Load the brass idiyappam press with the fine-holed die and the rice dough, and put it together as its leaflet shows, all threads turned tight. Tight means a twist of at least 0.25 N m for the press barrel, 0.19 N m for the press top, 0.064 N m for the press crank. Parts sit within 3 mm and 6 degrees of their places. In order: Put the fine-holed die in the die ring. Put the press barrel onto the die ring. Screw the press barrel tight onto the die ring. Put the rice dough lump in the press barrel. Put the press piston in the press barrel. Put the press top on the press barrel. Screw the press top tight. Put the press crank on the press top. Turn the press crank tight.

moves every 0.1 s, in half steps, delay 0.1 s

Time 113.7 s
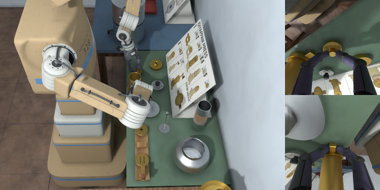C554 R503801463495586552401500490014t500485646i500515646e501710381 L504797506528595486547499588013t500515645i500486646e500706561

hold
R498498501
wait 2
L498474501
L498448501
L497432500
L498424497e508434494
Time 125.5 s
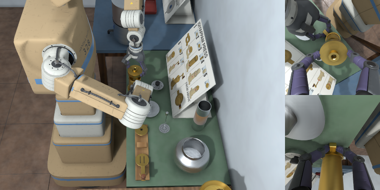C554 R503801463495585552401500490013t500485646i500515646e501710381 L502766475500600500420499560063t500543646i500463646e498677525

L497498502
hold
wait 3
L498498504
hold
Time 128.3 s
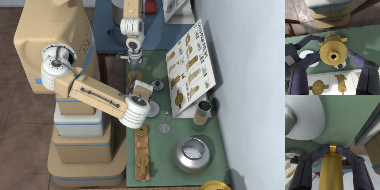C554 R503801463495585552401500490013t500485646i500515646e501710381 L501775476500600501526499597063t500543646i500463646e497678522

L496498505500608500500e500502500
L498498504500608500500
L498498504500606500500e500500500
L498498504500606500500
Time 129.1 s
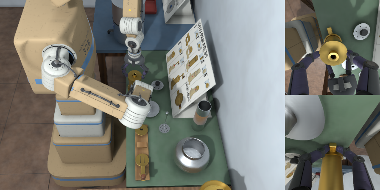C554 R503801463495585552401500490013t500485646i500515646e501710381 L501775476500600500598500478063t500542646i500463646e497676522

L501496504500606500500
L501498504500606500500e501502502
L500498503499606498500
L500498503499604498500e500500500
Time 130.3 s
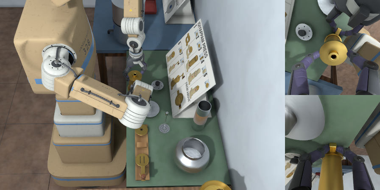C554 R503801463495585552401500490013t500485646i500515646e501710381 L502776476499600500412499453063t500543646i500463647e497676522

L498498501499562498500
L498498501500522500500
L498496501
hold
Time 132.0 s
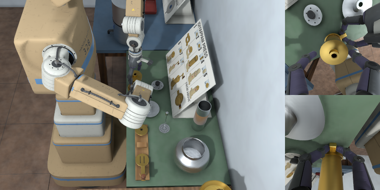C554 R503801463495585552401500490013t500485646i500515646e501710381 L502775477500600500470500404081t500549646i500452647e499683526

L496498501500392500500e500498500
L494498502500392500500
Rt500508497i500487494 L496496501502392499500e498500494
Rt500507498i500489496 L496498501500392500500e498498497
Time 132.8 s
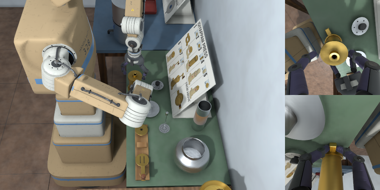C554 R503801463495585552401501490013t500485646i500515646e502709382 L501775477500600500598500478081t500549646i500452647e499684525

L497498500500392500500e500498500
L498498501500392500500e500494500
Rt500508497i500486495 L498496501500392500500e500494500
Rt500510496i500484493 L499496498500390500500
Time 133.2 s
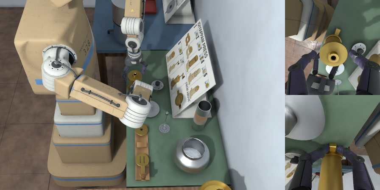C554 R503801463495585552401501490013t500485646i500515646e502709382 L501775477500600500576500565081t500549646i500452647e499683525

Rt500507498i500489496 L500498500500392500500e502504499
L501498502500394500500e501496502
L498498501500392500500e500498500
Rt500507497i500487495 L498498501500392500500e501506502
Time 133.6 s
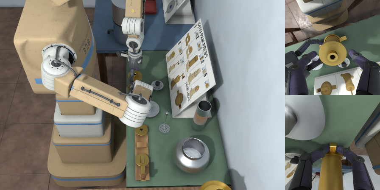C554 R503801463495585552401501490013t500485646i500515646e501709381 L501776476500600500503500600081t500549646i500452647e499683524

Rt500509496i500485494 L501496502499394498500e502500503
Rt500507497i500488495 L500498503499400498500
Ri500489496 L500498503500438500500
Rt500506498
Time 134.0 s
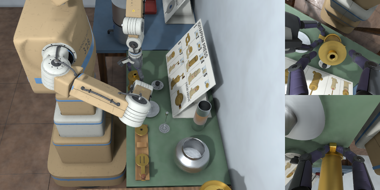C554 R503801463495585552401500490013t500485646i500515646e501708382 L502775476500600500440500580081t500549646i500452647e499685525

hold
Rt500507497i500488495 L497496502500500500500
Ri500489496
Lt500494500i500506500
Rt500507498 L498498501499504498500t500488500i500512500
L498498501499506498500i500511500
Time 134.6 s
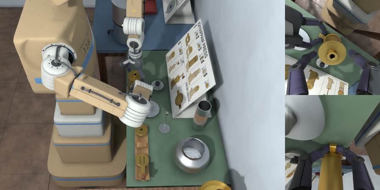C554 R503801463495585552401500490013t500485646i500515646e501708382 L502775476500600500439500579075t500546646i500454647e499685525

L498498501500506500500t500499500i500505500
L498498501500510500500t500495500i500510499
L497498502500532500500t500489498i500518497
L497498502500556500500t500487498i500519497
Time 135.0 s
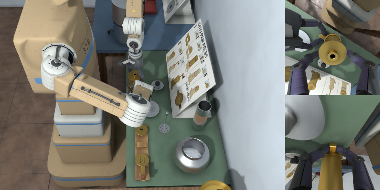C554 R503801463495585552401500490013t500485646i500515646e501708382 L502775476500600500444500583067t500543646i500459647e499685525

L497498502500580500500t500485498i500522496e494480492
L497498502500600500500t500485498
Ri500488495 L497496502500608500500
Rt500509496i500486494 L498498501500610500500e493470493
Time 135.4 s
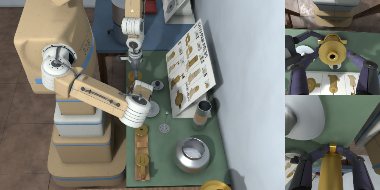C554 R503801463495585552401501490013t500485646i500515646e501709382 L502775476500600500498500600064t500541646i500460647e498681524

Rt500507498i500489496 L498498501500608500500
Rt500508497i500487495 L497496502500606500500e497492495
Rt500507498i500489496 L497498502500606500500e502506503
Rt500507497 L498498501500610500500
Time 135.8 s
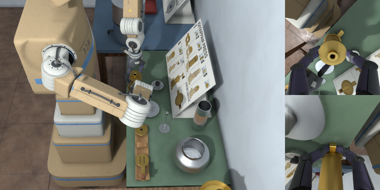C554 R503801463495585552401501490013t500485646i500515646e502709382 L502775476500600500579500562064t500541646i500460647e497677522

Ri500488495 L498498501500608500500e500498500
Rt500509496i500485494 L497498502499606498500
Rt500507498i500489496 L497498502499608498500e502506503
L497496502500610500500
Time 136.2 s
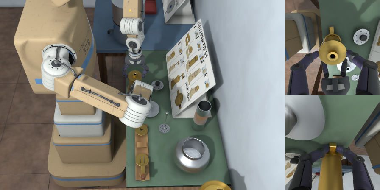C554 R503801463495585552401500490013t500485646i500515646e501709382 L502776476501600500600499495064t500541646i500460646e497675522

L498498501500608500500e501504502
Rt500508497i500487495 L498498501500606500500
Ri500488495 L497498502500606500500e500500500
Rt500509496i500485494 L497498502500608500500e503506505
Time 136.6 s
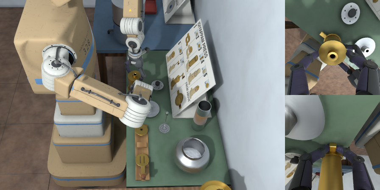C554 R503801463495585552401501490013t500485646i500515646e501709382 L502776476500600500555500416064t500541646i500460647e497675522

Rt500507497i500489496 L498498501500606500500
L498498501500608500500e501502502
L497496502499608498500e502506503
L497498502499606498500e501502502
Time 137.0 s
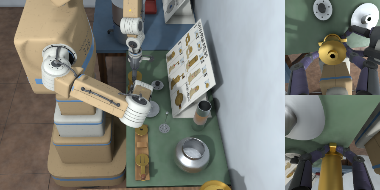C554 R503801463495585552401501490013t500485646i500515646e501709382 L502776476500600500485500401064t500541646i500460647e497676522

L498498501500608500500e501502502
L498498501500610500500e500500500
Ri500488495 L498498501500608500500e501502502
Ri500489496 L497498502502600499500
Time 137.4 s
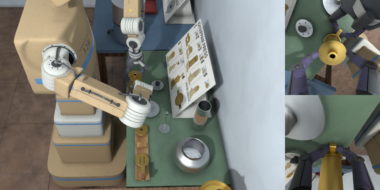C554 R503801463495585552401500490013t500485646i500515646e501709382 L502776476500600499412499452064t500541646i500460647e497676522

L497498502500560500500
L497496502500522500500
hold
hold
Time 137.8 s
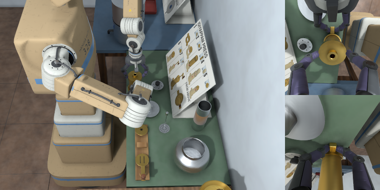C554 R503801463495585552401500490013t500485646i500515646e501709382 L502776476500600500401500488064t500541646i500460647e496675522

L497498502500498500500t500489499i500517498
L498498501500496500500t500496500i500506500
L498498501499492498500t500501500i500499500
L497498502499486498500t500503500i500497500
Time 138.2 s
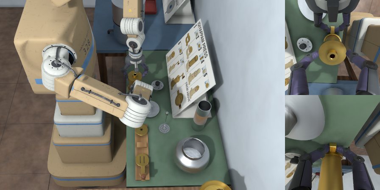C554 R503801463495585552401500490013t500485646i500515646e501709382 L502776476500600500401500486066t500541646i500459647e496675522

L497498502500466500500t500505500i500495500
L497498502500444500500t500507500i500493500
L498496501500422500500t500505500
L498498501500404500500i500497500
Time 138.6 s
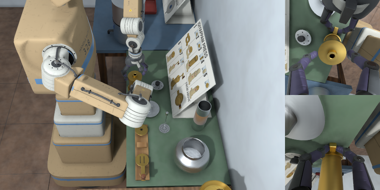C554 R503801463495585552401500490013t500485646i500515646e501709382 L502776476500600500415500447079t500548646i500453647e498677523

L498498501500396500500
L497498502500396500500
L497498502500396500500
L498498501500396500500e503512505
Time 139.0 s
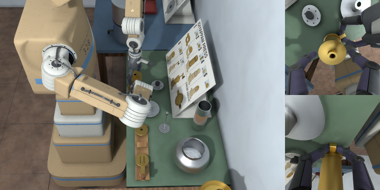C554 R503801463495585552401500490013t500485646i500515646e501709382 L502776476500600500469500405080t500549646i500452647e499681525

L497498502500396500500
Ri500488495 L497496502502396499500e502504499
Ri500489496 L498496501500396500500e498502497
L497498500500396500500e499494498
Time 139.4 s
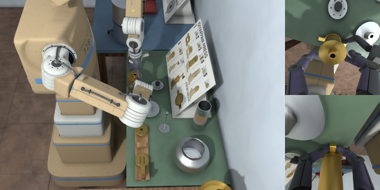C554 R503801463495585552401501490013t500485646i500515646e502709382 L502776476500600500555500416080t500549646i500452647e499684525

Ri500488495 L497498502500396500500
Rt500509497i500485494 L498496501500394500500e502498499
Rt500507498i500489496 L498498501500396500500
L497500502500398500500e498500497
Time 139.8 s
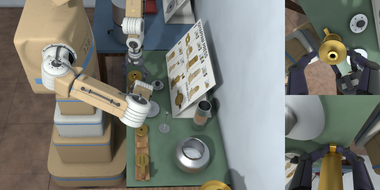C554 R503801463495585552401500490013t500485646i500515646e501708382 L502775476500600500598500481080t500549646i500452647e499684525

L497500502500396500500e500498500
Rt500508497i500487495 L498496501500396500500e500494500
R497498502t500510496i500484494 L498496501500396500500
Rt500508497i500487495 L497498502500396500500e501500502
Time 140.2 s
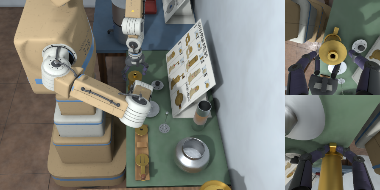C554 R503801463495585552401501490013t500485646i500515646e501709382 L502776476500600500582500557080t500549646i500452647e499684525

Rt500510496i500485494 L498498504500394500500
Rt500508497i500487495 L498496501500396500500e501498502
Rt500507497i500490496 L498496501498396501500e501498502
Rt500508497i500488495 L497498502500394500500e502496503
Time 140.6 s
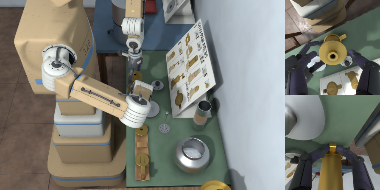C554 R503801463495585552401501490013t500485646i500515646e502709382 L502776476500600500526500597080t500549646i500452647e499684525

Rt500510496i500486494 L498500504500396500500
Rt500508497i500488495 L497498502500398500500e501504502
Rt500510496i500486494 L498496501500396500500
Rt500507497i500490496 L497498502500404500500e500504500
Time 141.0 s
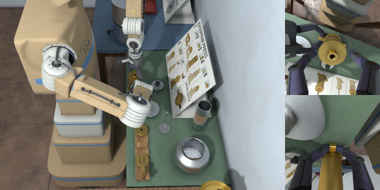C554 R503801463495585552401501490013t500485646i500515646e501709382 L502776476500600500441500581080t500549646i500452647e499685525

L497498502500440500500
L500496503499480498500
hold
L497498502
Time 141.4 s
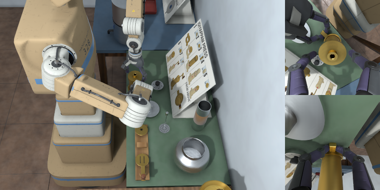C554 R503801463495585552401500490013t500485646i500515646e502709382 L502776476500600500421500562080t500549646i500452647e499685525

Rt500509497i500488495 Lt500493500i500505500
Rt500513495i500483492 L497498502500504500500t500487500i500512500
Ri500482492 L498498501500506500500
L498496501500506500500t500499500i500505500
L498496501500510500500t500488498i500520497
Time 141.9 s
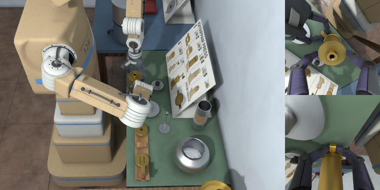C554 R503801463495585552401500490013t500485646i500514646e501709382 L502776476500600500423500564066t500541646i500458647e499685525

L497498502500530500500t500476494i500536490
L497498502500552500500t500469492i500543486
L497498502500576500500
L497498502500592500500t500468491i500545484e495478493
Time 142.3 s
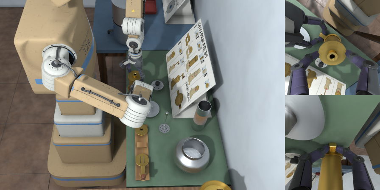C554 R503801463495585552401500490013t500485646i500514646e501709382 L502776476500600500439500579063t500539646i500460647e499684525

L497498502500596500500
L497498502500598500500
L497498502500600500500
L497498502500598500500e491478487
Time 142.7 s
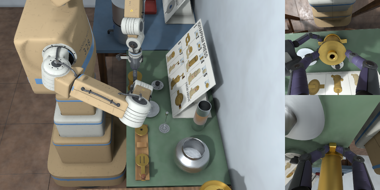C554 R503801463495585552401500490013t500485646i500514646e501709382 L502776476500600500507500600062t500539646i500460646e498679523

L497498502500596500500e495488493
L497498502500598500500
L500498503500598500500e501502502
L500498503500592500500e502510499
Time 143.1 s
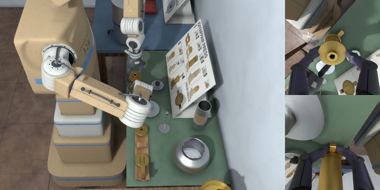C554 R503801463495585552401500490013t500486646i500515646e501709382 L502776476500600500579500561062t500539646i500461646e497676522

Rt500513494i500478490 L498498504500558500500
Rt500514494i500473487 L495498503500520500500
Rt500516492i500468483
Rt500518491i500464480
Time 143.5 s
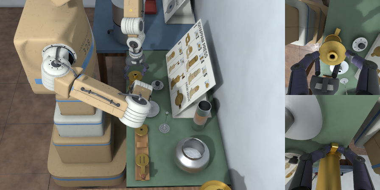C554 R502801463495585552401500490012t500488645i500517646e501709382 L502776476500600500595500532062t500539646i500461646e497676523

Rt500515493i500470485 Lt500476494i500535490
Rt500505498i500489496 Lt500492499i500513499
R504496499t500499500i500501500 Lt500501500i500499500
R504494499t500496500i500503500 Lt500503500i500497500
R503492498t500494500i500504500 L496496501t500504500i500494500
R501476487t500481501i500515499 L497474500t500507500i500490500
